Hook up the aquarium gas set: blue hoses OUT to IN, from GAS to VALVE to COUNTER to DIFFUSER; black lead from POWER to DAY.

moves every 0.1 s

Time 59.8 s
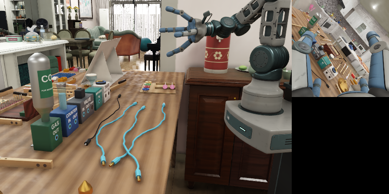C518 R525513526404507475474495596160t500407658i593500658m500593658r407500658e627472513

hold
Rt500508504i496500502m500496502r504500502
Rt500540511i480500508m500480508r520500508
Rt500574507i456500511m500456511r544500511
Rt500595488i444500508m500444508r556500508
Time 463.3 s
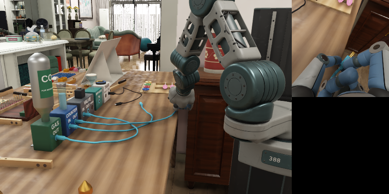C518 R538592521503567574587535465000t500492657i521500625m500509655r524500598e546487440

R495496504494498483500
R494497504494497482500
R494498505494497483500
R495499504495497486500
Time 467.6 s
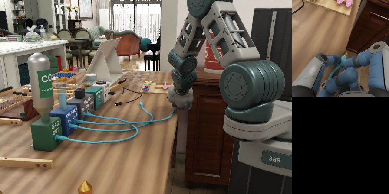C518 R537592523503566575585538463008t500488658i521500625m500516660r524500598e545488441

hold
R500500500
R499498500
R496493501499499497500
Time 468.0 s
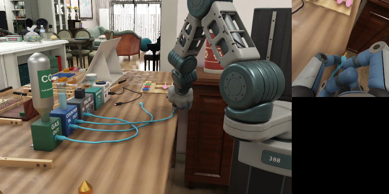C518 R537592523503566575585537463008t500489657i521500625m500516660r524500598e545488440

R491489502498497493500
R486487503496496489500
R483487504495495488500
R486489503496496490500
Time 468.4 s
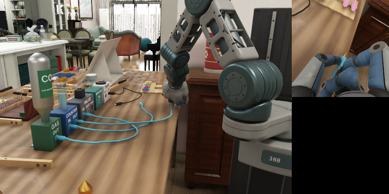C518 R532587524509569572591524466008t500489657i521500625m500517660r524500598e542486438

R492493502498498493500
R496497501
hold
hold
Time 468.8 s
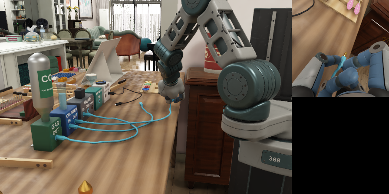C518 R530586525512570571593517468008t500489657i521500625m500517660r524500598e540486438

hold
R500500499500499500500
R498499499500497499500
R495498498500494499500
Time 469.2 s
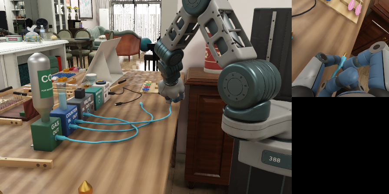C518 R529585524510570571594517470008t500490657i521500625m500517660r524500598e541486437

R491497496500490498500
R488496495500486497500
R485494494500483496500
R483494493499482495500
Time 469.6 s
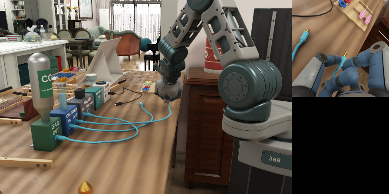C518 R524583522499569572599512491008t500490657i521500625m500517660r524500598e543484435

R483494493499481495500
R483494494500481496500
R483494494500481496500
R482494493500481496500
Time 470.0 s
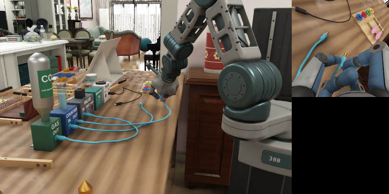C518 R516581519484570569598505518008t500490657i521500625m500517660r524500598e547481433

R482495494500481496500
R482495494499481497500
R481497494499481498500
R480498494499480499500
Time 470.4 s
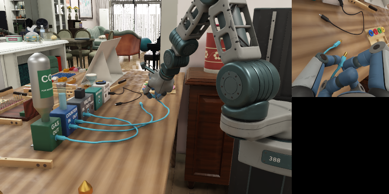C518 R507579516469571563590500544008t500490657i521500625m500517660r524500598e550479432

R479499493499480499500
R479499494499480499500
R478500494499480500500
R478500494499481500500
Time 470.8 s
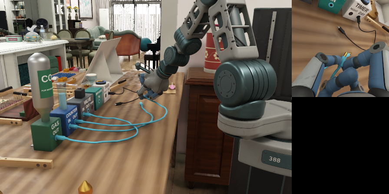C518 R498579513454573551573500568008t500490657i521500625m500517660r524500598e551479436

R477500494499481500500
R476501495499481500500
R474502498499481500500
R471504501499483499500
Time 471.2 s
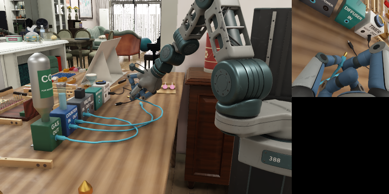C518 R487580511443574536553500585008t500490657i521500625m500517660r524500598e550482443

R467506503499484499500e487509526
R464508506499486499500e483512529
R465509509499488498500
R468509509499491498500
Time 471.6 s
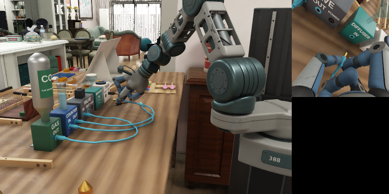C518 R472583514439576523535500594008t500490657i521500625m500517660r524500598e543486454

R472508508499493499500
R478506507500496500500
R484504505500497500500
R490502503
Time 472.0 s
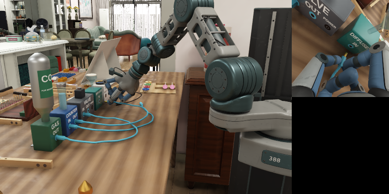C518 R463586516439577519529500596008t500490657i521500625m500517660r524500598e537491460

R495502503
hold
hold
hold
R499499500
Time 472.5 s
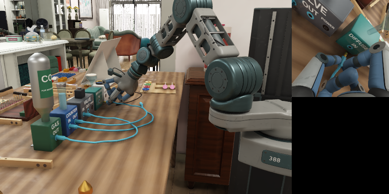C518 R463586517438577519529500596008t500490657i521500625m500517660r524500598e537492461

R497499500
R495499501501499501500
R494499503
R495499503500499501500
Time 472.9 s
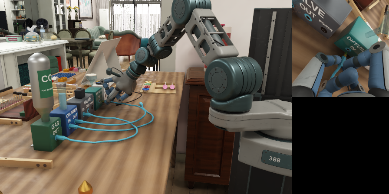C518 R460586517438576519529500596008t500490657i521500625m500517660r524500598e536493461

R497499501
R498499500
hold
R500500500
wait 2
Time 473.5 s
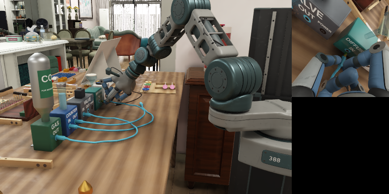C518 R460586517437576518528500596008t500490657i521500625m500517660r524500598e535493462

R499500500
R498500500
R496500501
R495500501
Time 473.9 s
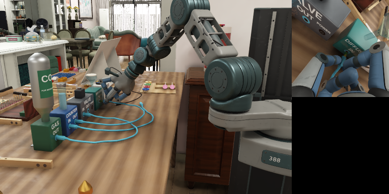C518 R458586518437576518528500596008t500490657i521500625m500517660r524500598e535493462

R495500501
R495500501
R496500501
R497500501
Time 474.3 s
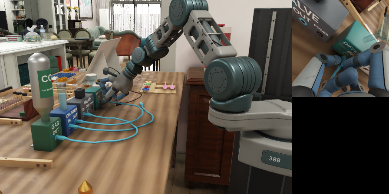C518 R457586518437576518528500596008t500490657i521500625m500517660r524500598e534494463

R498500500
hold
hold
R498500500
R498500499
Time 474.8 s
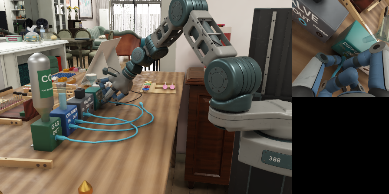C518 R456586518437576518528500596008t500490657i521500625m500517660r524500598e534494463

R497500499
hold
hold
hold
Rt500496500m500504500
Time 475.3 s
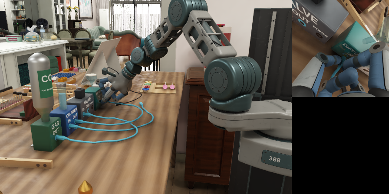C518 R456586518437576518528500596008t500490657i521500625m500517660r524500598e533495463

Rt500494500m500506500
Rt500493500m500507500
R500500500t500497500m500503500
Rt500501501m500500499
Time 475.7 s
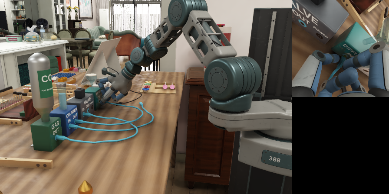C518 R456586518437576518528500596021t500483657i521500625m500523660r524500598e533495463

Rt500503501m500499498
hold
Rm500500498
hold
hold
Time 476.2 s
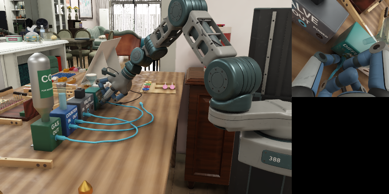C518 R456586518437576518528500596017t500486657i521500625m500522658r524500598e533495463

R501500500501499501500
R503501500501498503500
R506502500502496506500
R508502500502494509500
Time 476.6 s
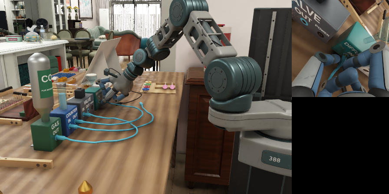C518 R457586518433573518525500597017t500486657i521500625m500522657r524500598e535495464

R510502500502494510500
R510503500502495509500
R507503500501496506500
R503501500501498503500
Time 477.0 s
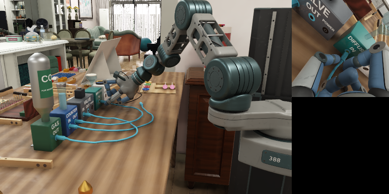C518 R460587518424564514518499598017t500486658i521500625m500522657r524500598e539497469

R501501500
R500500499
hold
hold
Rt500504500m500494500
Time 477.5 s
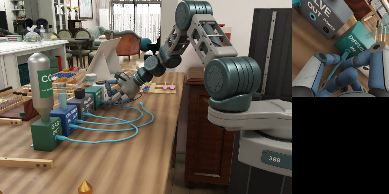C518 R460587518424563514518499598017t500486658i521500625m500522657r524500598e539498470

hold
Rm500494500
Rm500494500
Rm500494500
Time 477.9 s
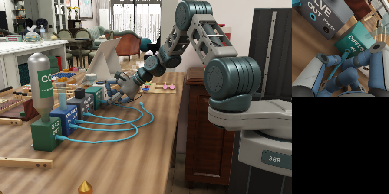C518 R460587518424563514518499598007t500490658i521500625m500515658r524500598e539498470

Rm500494500
Rm500494500
Rt500503499m500494499
Rt500505498m500492498
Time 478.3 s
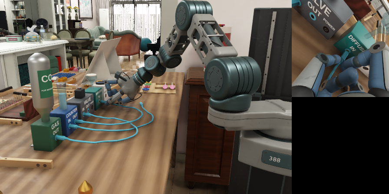C518 R461587518424563514518499598004t500488659i521500625m500511659r524500598e539498470

Rt500507497m500491496
Rt500510495m500489494
Rt500512494m500491495
Rt500514492
Rt500515491m500491495
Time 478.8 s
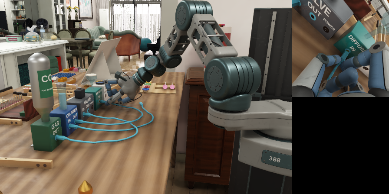C518 R461587518424563514518499598004t500489658i521500625m500512659r524500598e539498470

R499500500t500516490
R497499500499500500500t500517489m500489494
R495498500
R493498500
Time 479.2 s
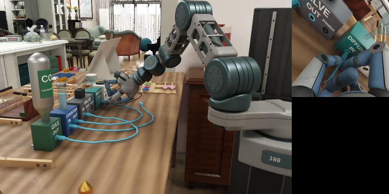C518 R460587518424563514518500598003t500491657i521500625m500513659r524500598e539498470

R491498500
R490499500t500497503m500492497
R489499499t500492506m500489496
R487499499t500490506
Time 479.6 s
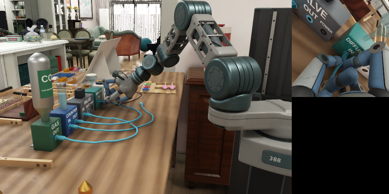C518 R458587518424563514518500598005t500489659i521500625m500513659r524500598e538498470

R490499499t500493504m500489495
Rt500500501m500488494
R495500496t500507496m500486493
Rt500508495m500486493
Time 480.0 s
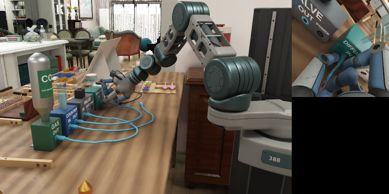C518 R456586519424563515519500598009t500484661i521500625m500513659r524500598e537498470

Rt500509494
Rt500512492
Rt500515490m500486493
R498500497t500519488m500486493
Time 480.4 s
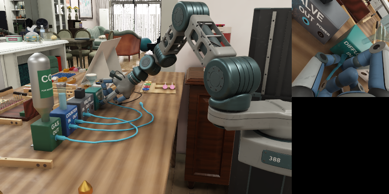C518 R455586518424563514518500598008t500488657i521500625m500515660r524500598e537498470

R500500500t500520489m500486493
Rt500517492m500486493
R501500502500500500500
hold
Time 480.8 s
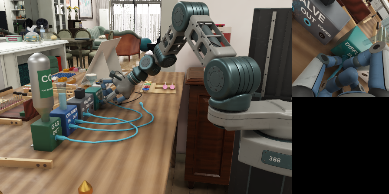C518 R455587518424563514518500598008t500492656i521500625m500519661r524500598e537499470

hold
R501500502t500490501m500504500
R501500503500501500500t500490500m500506500
Rt500491499m500507500
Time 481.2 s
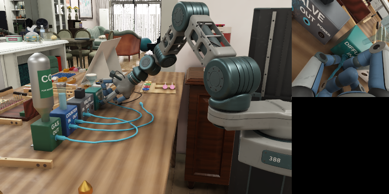C518 R456587519424563514518500598017t500486657i521500625m500521661r524500598e537499470

R500500500t500495500m500503500
Rt500501501m500500498
Rt500504501m500500498
hold
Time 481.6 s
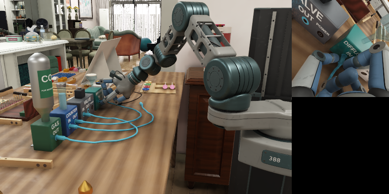C518 R456587519424563514519500598021t500484657i521500625m500524660r524500598e537499470

Rm500500498
hold
Rt500502500
Rt500502501
Rt500503501
hold
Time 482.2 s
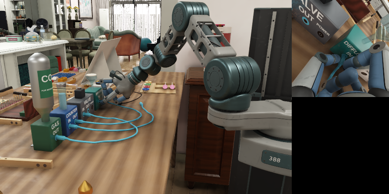C518 R456587519424563514518500598018t500487658i521500625m500524658r524500598e537499470

R501500500t500502499
R502500500500500499500t500501497
R504499499500500497500t500500496
R507498499499499496500t500499497
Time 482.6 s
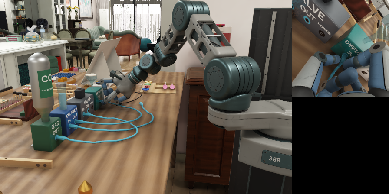C518 R457586518425565514518500598018t500487656i521500625m500524658r524500598e537498469

R507498499499499497500t500499498
R505499500t500499501
Rt500500502
Rt500500502
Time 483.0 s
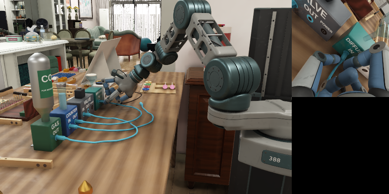C518 R459586518427567513518500598019t500486656i521500625m500524658r524500598e538497469

hold
Rt500500501
hold
Rt500505500m500494500
hold
Rm500494500
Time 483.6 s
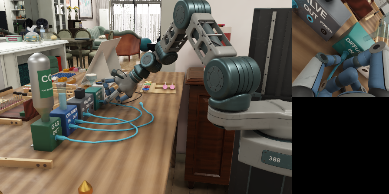C518 R459586518427567513518500598012t500489658i521500625m500520658r524500598e538497469

Rt500501500m500494500
R501500500t500501500m500494500
Rm500494500
Rt500502499m500494500
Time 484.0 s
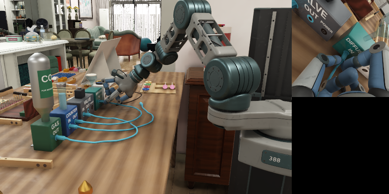C518 R459586518427567513518500598005t500490658i521500625m500514658r524500598e538497469

R500500500t500503499m500494499
Rt500504498m500492498
Rt500505497m500491497
Rt500506496m500489495
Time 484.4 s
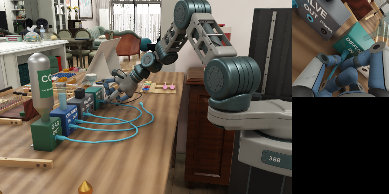C518 R459586518427567513518500598003t500489658i521500625m500511659r524500598e538497469

Rt500507495m500488494
Rt500509494m500489494
Rt500511494m500490494
hold
R499500499
